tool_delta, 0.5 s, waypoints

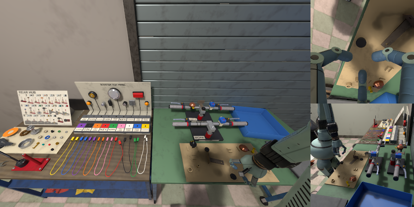R 459 636 193, 2 100 6, 11 -7 99, 41, tips 0 -29 133, 25 14 133, -24 15 133. Base. Camera 740, 0 64 77, 100 0 0

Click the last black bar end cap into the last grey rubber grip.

R501500500500500500537t500477514i523514515m476513515 B500500500
